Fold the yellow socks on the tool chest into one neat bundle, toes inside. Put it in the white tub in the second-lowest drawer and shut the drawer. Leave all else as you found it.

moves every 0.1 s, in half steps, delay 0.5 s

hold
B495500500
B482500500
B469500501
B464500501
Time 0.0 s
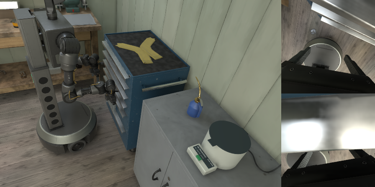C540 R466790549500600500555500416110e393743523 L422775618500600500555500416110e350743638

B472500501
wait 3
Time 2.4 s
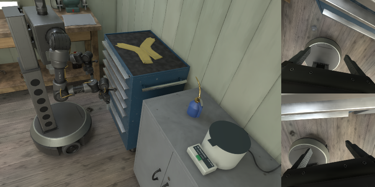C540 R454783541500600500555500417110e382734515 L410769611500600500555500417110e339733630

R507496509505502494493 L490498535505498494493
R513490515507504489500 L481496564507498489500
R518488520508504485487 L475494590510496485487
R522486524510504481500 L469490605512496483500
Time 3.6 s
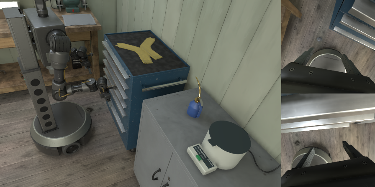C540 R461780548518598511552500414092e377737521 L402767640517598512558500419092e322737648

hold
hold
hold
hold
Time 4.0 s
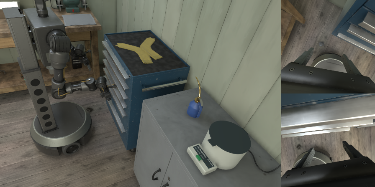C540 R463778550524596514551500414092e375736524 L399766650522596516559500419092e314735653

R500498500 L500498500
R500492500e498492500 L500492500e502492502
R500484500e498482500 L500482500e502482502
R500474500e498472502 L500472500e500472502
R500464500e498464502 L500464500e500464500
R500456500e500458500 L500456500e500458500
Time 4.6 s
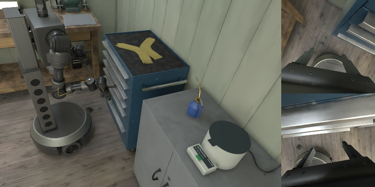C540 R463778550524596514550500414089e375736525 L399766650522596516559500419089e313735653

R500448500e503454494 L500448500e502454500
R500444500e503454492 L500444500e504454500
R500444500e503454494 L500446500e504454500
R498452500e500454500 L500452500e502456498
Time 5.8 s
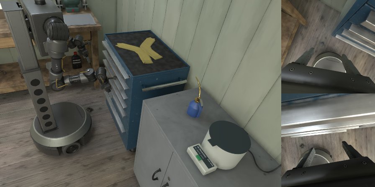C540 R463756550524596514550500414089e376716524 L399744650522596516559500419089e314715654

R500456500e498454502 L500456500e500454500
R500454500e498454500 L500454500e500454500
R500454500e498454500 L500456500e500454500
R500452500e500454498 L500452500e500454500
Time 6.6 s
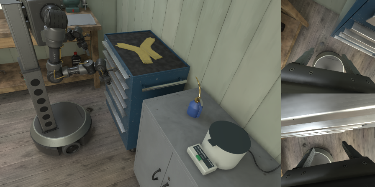C540 R463738550524596514550500414089e376698524 L399726650522596516559500419089e314697654

R500456500e498454500 L500456500e500454500
R500456500e500454500 L500456500e500454500
R500456500e498454500 L500456500e500454500
R500454500e500454500 L500454500e500454500
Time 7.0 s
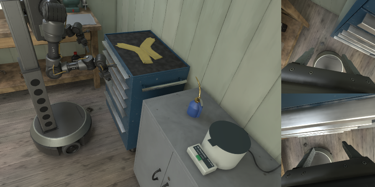C540 R463729550524596514550500414089e376689524 L399717650522596516559500419089e314688654

R500454500e498454500 L500454500e500454500
R500454500e498454500 L500454500e500454500
R500460500e498454504 L500460500e498454500
R500468500e495454508 L500468500e496456500
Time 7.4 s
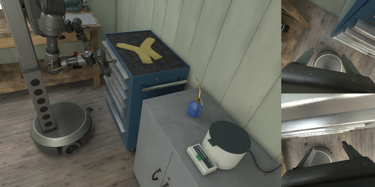C540 R463721550524596514550500414089e376680524 L399708650522596516559500419089e314679654

R500476500e495466506 L498478500e496466500
R500486500e498482502 L498488500e498482500
Re500496498 Le500496500
hold
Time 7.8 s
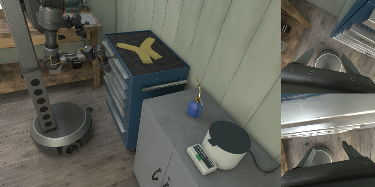C540 R463712550524596514550500414089e376671524 L399699650522596516559500419089e314670654

hold
hold
R497492512498498502500 L495492512498498502500
R495484526498496504500 L489484525495496506500
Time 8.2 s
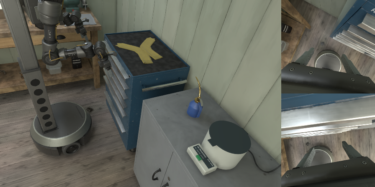C540 R463707551524596514550500414089e375664525 L399695650522596516559500419089e313663654

R491466545495494508500 L483470545495492508500
R488450561497492508493 L478458558495490508492
R487428565500494502500 L479450566500488500500
R492414563505496492484 L483448565507488493484
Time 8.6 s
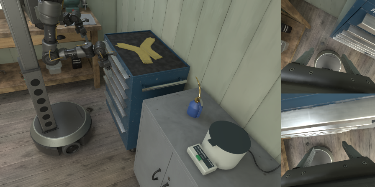C540 R463707550524596514550500414089e375664525 L399694650522596516559500419089e313663654

R498402556510498485500 L489446565513488487500
R509400549514502481493 L497444566518488484493
R536404540516506478500 L512444576518490482500
R561414532514512477496 L526444585520492480496
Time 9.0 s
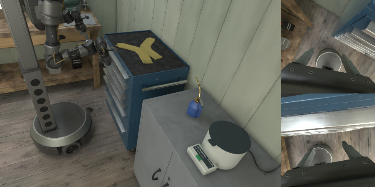C540 R461701558520597512553500415089e384665516 L396689658518597514563500422089e314664650

R584430523512514477500 L539448590518496482500
R597442514512518479496 L545450593518498482496
R600452508512518479500 L547454591518500484500
R594458506510518481500 L542458583516500486500
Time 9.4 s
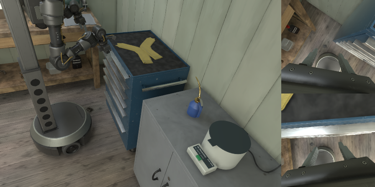C540 R461681570529594518554499416066e396666514 L394678672525594524569500428066e312662659

R572468503508514485500 L532466564513500489500
R548478501505510490500 L522476542509500491500
R524488500503504494500 L510488521
R508494501500500496497 L503496506502500498497
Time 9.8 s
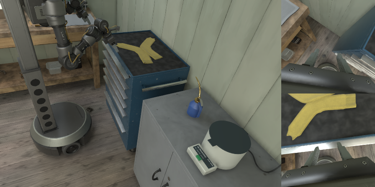C540 R475669574543588522546499411058e406665517 L400669688534588534571500430058e316661664

R500498500500500498497
hold
L500500500
hold
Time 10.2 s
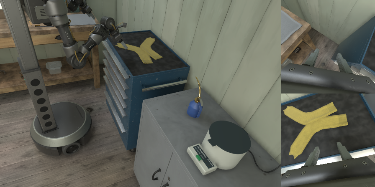C540 R490662575554582521537500407058e417663518 L407662701541582541571500430058e321660667

hold
hold
B499500499
B494500493
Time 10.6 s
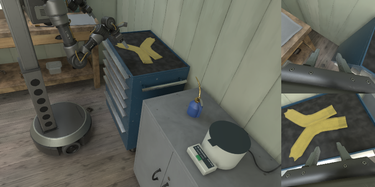C540 R491662575555580521536500407055e418663517 L408662702541581542571500430055e321660667

B484500480
R496498496 L498496496 B472501464
L497494492 B461502450
R493496490 B451503439
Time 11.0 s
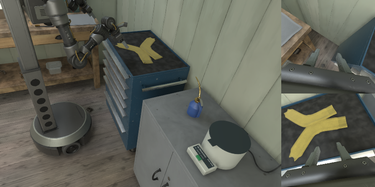C540 R491662575555581521536500407055e418663517 L408662702541581542571500430055e321660667

R494496492 B445503433
B441504427
L498500502 B440504425
B440504426
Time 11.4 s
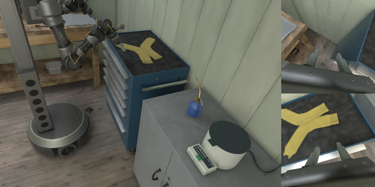C540 R485662561556581517530499404055e410663510 L411662693544581539566500425055e322660665

L500500500 B443504431
B449503437
B457502447
B468502460
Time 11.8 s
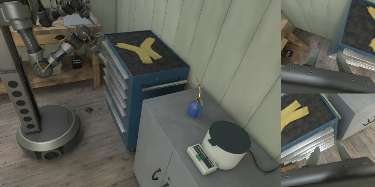C540 R459662520559581506510500400055e377663488 L414662665551581529549500413055e321660657

R507502506 L505504507 B479501473
B491501488
R509504505 L504504505 B503501492
B515500481
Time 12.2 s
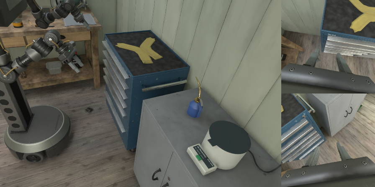C540 R426662487559580494490500400055e339663472 L410661638556581519531501405055e319659649

R504502500 L506502499 B525500463
R505502496501500502500 B535499448
L508502494 B544498438
R504504495 B551497428
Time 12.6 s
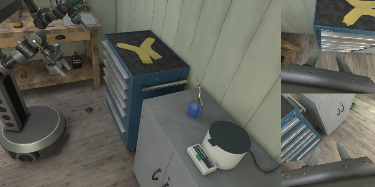C540 R414661479559580490484500401055e322663467 L408661630557581515525500403055e317660646

R502504496 B555496423
B557496421
L498498497 B557496422
B553496427
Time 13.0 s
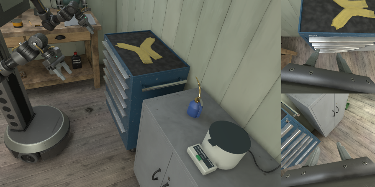C540 R418661466557581484473500404055e325663465 L428661618558581509515500401055e334660643

B548496433
B542497444
L496498502 B532498458
R498496503 L496498505 B522499472
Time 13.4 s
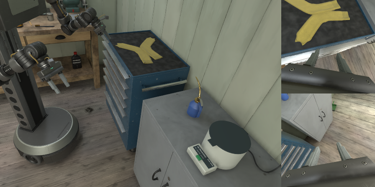C540 R420662438552581472453500412055e328663458 L463662584559581496493500400055e376660629

R498496506 L495498507 B510499487
L494496508 B504499501
B503499512
B507499522
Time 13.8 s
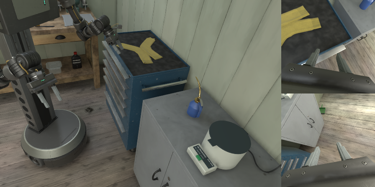C540 R417662412545581463437500423055e331663449 L487662546557581485474501404055e415659606

R506502499 L503502499 B511500532
L506504499 B515500541
R507502500 B518500549
B521500557
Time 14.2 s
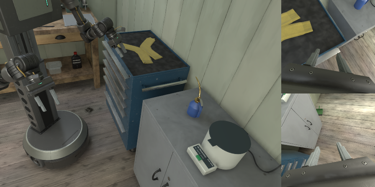C540 R417662410545581462435500424055e331663448 L489661543557581484472500404055e418660603

R499498504 L499500504 B523501566
L500500503500498500500 B525501572
R503500503 B527501577
L501500502 B529502581
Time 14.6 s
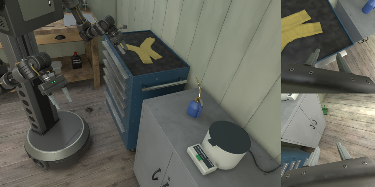C540 R433662415548581466443500418055e342663445 L492662555558581489481500402055e416660607

R503500500500498500500 B530502587
B531502588
L499500503 B531502587
B531503589
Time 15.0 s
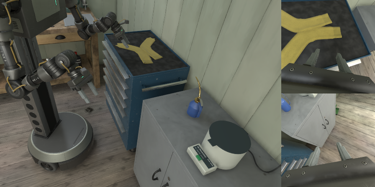C540 R463662431554581476459500409055e367663443 L495661579559581501500500400055e411660616

B530503588
B529503582
B529502578
B527502573
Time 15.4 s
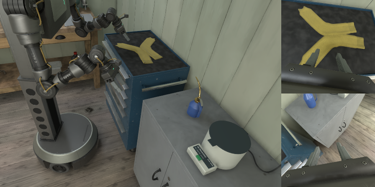C540 R497662458558581490482500402055e400663447 L492662610557581514524500403055e403659626

B525502568
B522502562
L500500500 B519502552
B516501542
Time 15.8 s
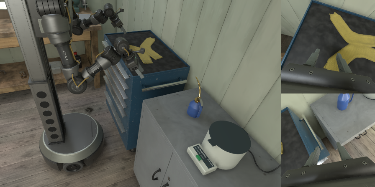C540 R523662493559581504507500400055e431663460 L482662639552581528547500412055e390659633

R496498496 L500498496 B513501534
B510501526
B506501516
R500500496500502500500 L500498498500502500500 B502501506
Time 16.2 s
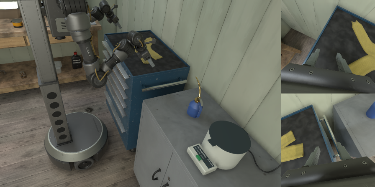C540 R537662525557581515526500403055e455663475 L469662661545581537563500422055e380659637

L500498498
hold
hold
hold
